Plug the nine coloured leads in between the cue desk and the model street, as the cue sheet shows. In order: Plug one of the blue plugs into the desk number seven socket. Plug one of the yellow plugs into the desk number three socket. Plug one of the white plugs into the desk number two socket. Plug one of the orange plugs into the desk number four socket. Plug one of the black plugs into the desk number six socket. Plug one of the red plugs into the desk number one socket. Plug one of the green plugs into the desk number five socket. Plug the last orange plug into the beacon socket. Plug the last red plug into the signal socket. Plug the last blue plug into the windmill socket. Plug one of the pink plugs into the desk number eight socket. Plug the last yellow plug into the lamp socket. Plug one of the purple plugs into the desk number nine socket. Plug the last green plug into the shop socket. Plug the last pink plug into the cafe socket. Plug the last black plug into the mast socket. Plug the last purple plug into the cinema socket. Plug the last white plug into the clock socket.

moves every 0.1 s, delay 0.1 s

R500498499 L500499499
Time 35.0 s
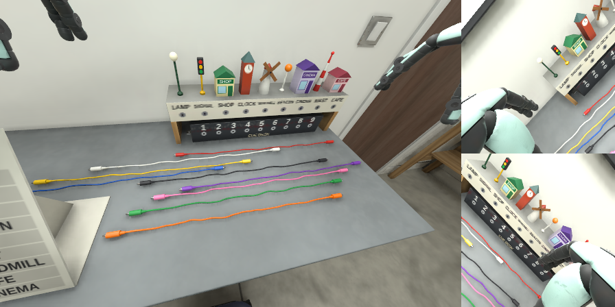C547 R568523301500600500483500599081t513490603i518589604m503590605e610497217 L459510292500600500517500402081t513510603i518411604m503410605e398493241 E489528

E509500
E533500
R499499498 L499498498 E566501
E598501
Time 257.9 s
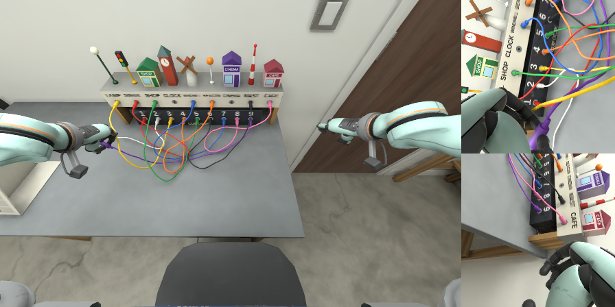C557 R579593325530590530430500571023t513515590i513564591m505537562e630531244 L411590320463591518454499411002t514472590i515453592m505463553e367527241 E500546

L557485516500521499500e506532545
L559489509500520499500t502485493i503514491
L560492504500519499500t502484492i503515490
L560493501500519499500t502485493
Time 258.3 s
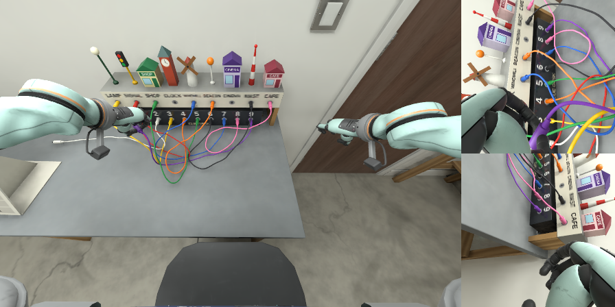C557 R579594325530590530430500571023t513515590i513564591m505537562e630531244 L436584328472592527429499430002t514472590i515453592m505463553e370541259 E500546

L559495498500519499500t502487494i503513492
L559496495499519499500t503486493i503514491
L559496494499520498500t503484492i503515490
L559497495499521498500t503483491i504516489
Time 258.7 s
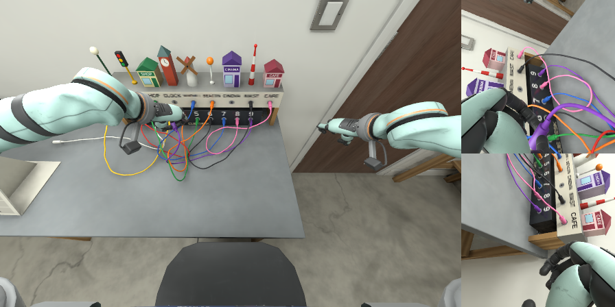C557 R579594325530590530430500571023t513515590i513564591m505537562e630531244 L463582327481592533412499453002t514472590i515453592m505463553e382549278 E500546

L558498499499521499500
L553500510500521499500
L545502522500520499500
L532507537500516499500
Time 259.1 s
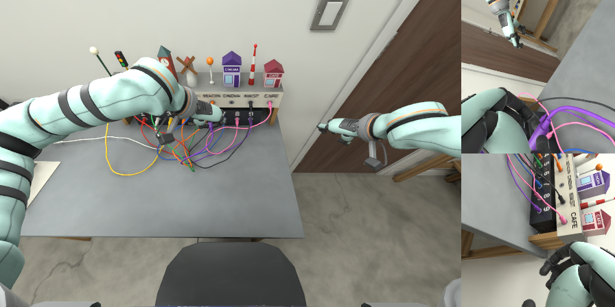C557 R579594325530590530430500571023t513515590i513564591m505537562e629531244 L489582328493593536401499484002t514472590i515453592m505463553e399554293 E500546

L520513549500512499500
L510520553
L503525551501501498500
L499524539
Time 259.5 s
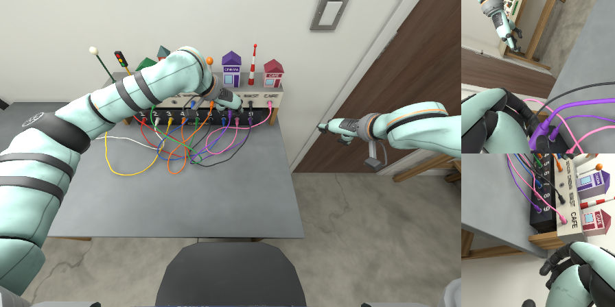C557 R579594325530590530430500571023t513515590i513564591m505537562e629531244 L501588347500594535400499503002t513472590i515453592m505463553e415560300 E500546

L497519525
L496510513
L497503507
L497500504t503485493i503514491
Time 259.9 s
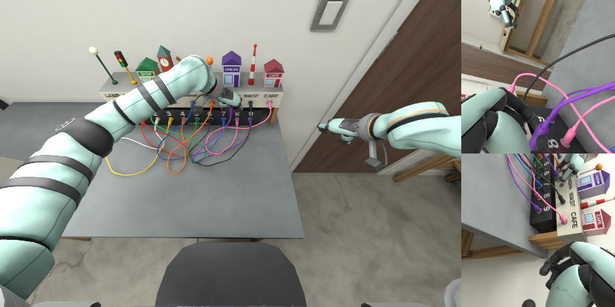C557 R579594325530590530430500571023t513515590i513564591m505537562e629531243 L501597359501594535400500503002t513472590i515453592m505463553e422564301 E500546

L498499503t503490496i502510494m500499499
Lt503492497i502508495
hold
hold
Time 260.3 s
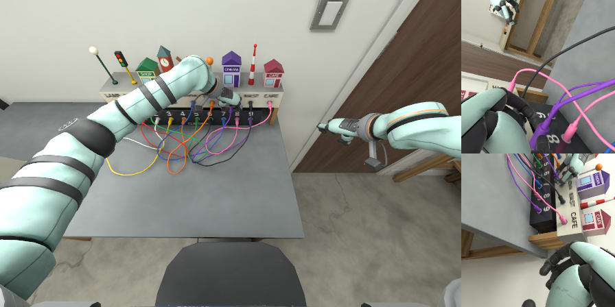C557 R579594325530590530430500571023t513515590i513564591m505537562e629531243 L501597361501593536400500503003t514473590i517453592m505462552e423565301 E500546

hold
hold
L498499499
L497499499
hold
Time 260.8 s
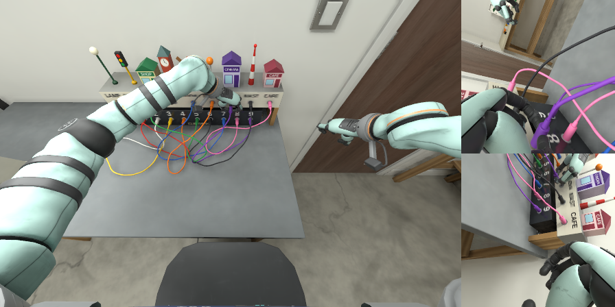C557 R579594325530590530430500571023t513515590i513564591m505537562e629531243 L501597361501593536400500502003t515473590i517453592m505462552e423565301 E500546

hold
hold
L501495501501500500500
L502493503502500500500t502490496i500509495m500501501
L501495503
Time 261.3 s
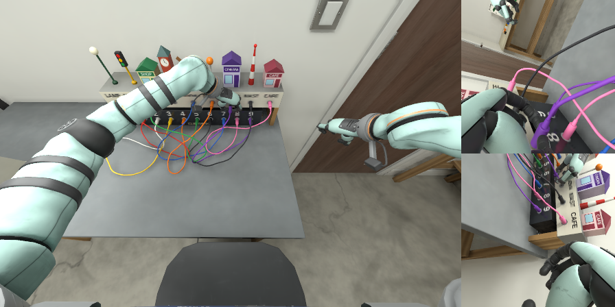C557 R579594325530590530430500571023t513515590i513564591m505537562e629531243 L501597362501593536400500502003t515473590i517453592m505462552e423564301 E500546

L500497503
L499498504
L499499504
L499499503
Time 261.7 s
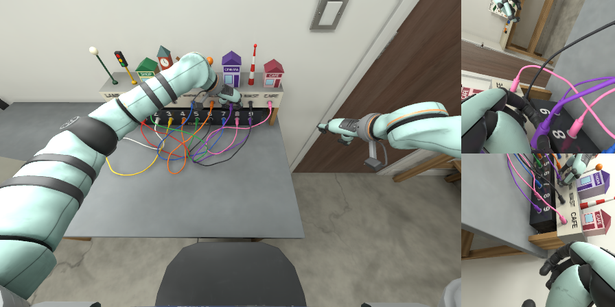C557 R579594325530590530430500571023t513515590i513564591m505537562e629531243 L501596364501593537400500502002t514473590i517453592m505463553e424564302 E500546

hold
Li500510494
Lt503488494i501512492
Lt503486493i501514491
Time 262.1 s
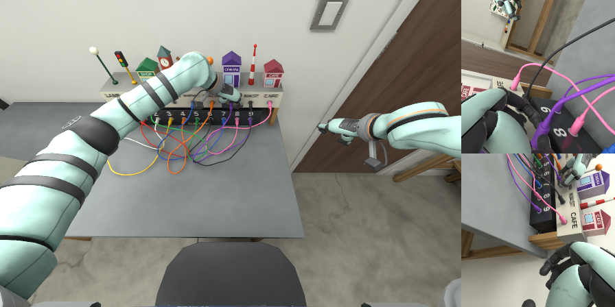C557 R579594325530590530430500571023t513515590i513564591m505537562e629531244 L501596365501593537400500502002t515473590i518453592m505463553e425564302 E500546

Lt503484492i501515490
L498498500t503483491i503516489
Lt503481490i504517488
hold
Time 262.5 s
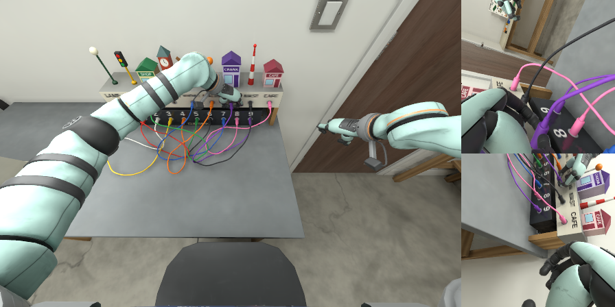C557 R579594325530590530430500571023t513515590i513564591m505537562e629531244 L501596365501593537400500503002t516472590i515453592m505463553e425564302 E500546

L497498501
L497499502i504518487
L497499503
L496498503
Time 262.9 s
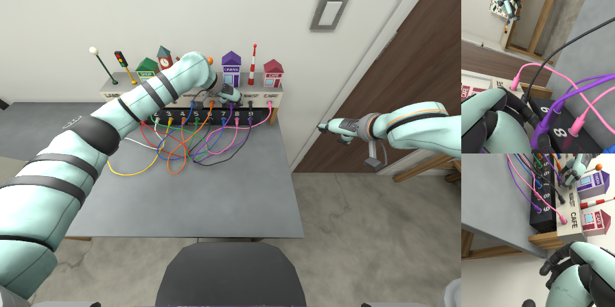C557 R579594325530590530430500571023t513515590i513564591m505537562e629531244 L501596365501593537400500503002t516472590i515453592m505463553e425564302 E500546

L496498504
L496499506
L496499506
L496499506
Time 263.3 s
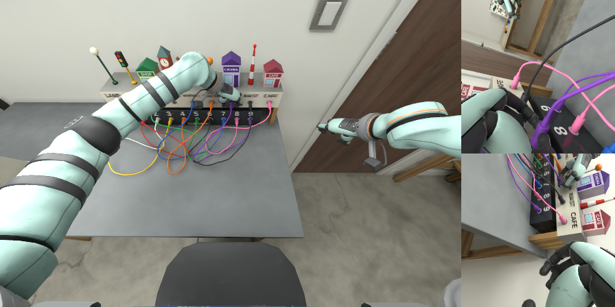C557 R579594325530590530430500571023t513515590i513564591m505537562e629531244 L501596366501593537400500503001t516471590i516453593m505463553e426564303 E500546

L496499507
L496499508t501483491
hold
hold
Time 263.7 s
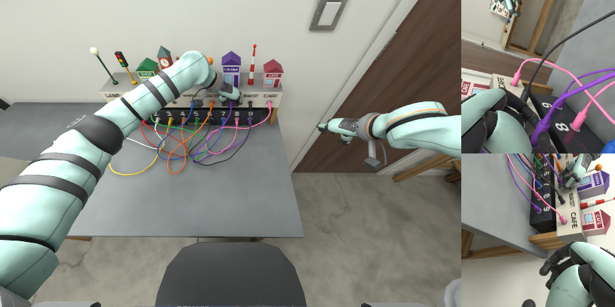C557 R579594325530590530430500571023t513515590i513564591m505537562e629531245 L501596368501593537400500503001t517471590i516452593m505463553e427564303 E500546

L496498501t500487494i503515491
L496498499t500496498i501506497
L496498498t500501500i501500500
L497498498t500502500i500499500
